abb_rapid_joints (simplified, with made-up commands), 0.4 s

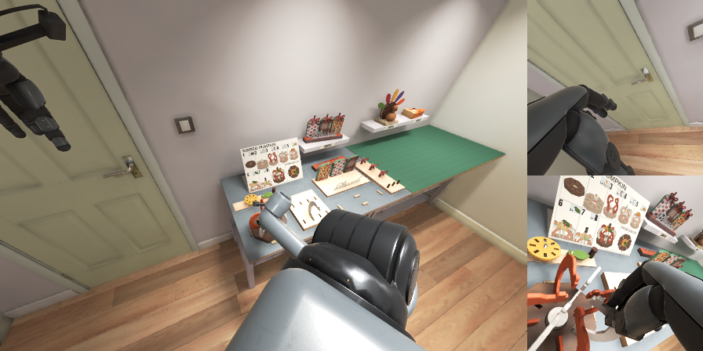R joints -25 12 12 114 -18 -74 65, 337 -521 162, 2 -4 -100, 29 -96 5, 0, tips 17 39 123, 24 55 125, 6 54 124, -13 42 57. L joints 114 35 -68 65 -100 90 -125, 588 -78 661, 0 0 -100, -100 0 0, 96, tips 17 13 122, 29 -106 123, 6 -107 125, -18 -107 121. Torso joints 830. Camera 99 -68 814, 44 -62 -65, -81 -59 0
T_ROB_R: MoveAbsJ [-24.5,12.4,11.8,113.9,-18.0,-73.8,65.3], v10, fine, tool0;
T_ROB_R: g_MoveTo 0.0;
T_ROB_R: Set_thumb [16.5,39.1,122.8];
T_ROB_R: Set_index [24.2,55.2,124.7];
T_ROB_R: Set_middle [5.6,54.4,124.0];
T_ROB_R: Set_ring [-13.5,41.7,56.5];
T_ROB_L: MoveAbsJ [113.7,34.5,-67.9,65.2,-100.4,90.1,-125.2], v10, fine, tool0;
T_ROB_L: g_MoveTo 96.0;
T_ROB_L: Set_thumb [16.9,12.6,122.0];
T_ROB_L: Set_index [29.1,-106.0,123.5];
T_ROB_L: Set_middle [5.6,-106.9,124.6];
T_ROB_L: Set_ring [-18.0,-107.0,121.0];
Set_torso [829.9];

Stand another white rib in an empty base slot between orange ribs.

T_ROB_R: MoveAbsJ [-24.4,12.0,11.4,111.8,-18.5,-72.0,66.1], v40, fine, tool0;
T_ROB_R: Set_thumb [22.7,75.7,102.0];
T_ROB_R: Set_index [22.2,34.1,114.6];
T_ROB_R: Set_middle [5.6,35.5,112.9];
T_ROB_R: Set_ring [-13.3,41.7,56.4];
T_ROB_L: MoveAbsJ [113.7,34.4,-68.0,65.0,-100.4,90.1,-125.3], v10, fine, tool0;
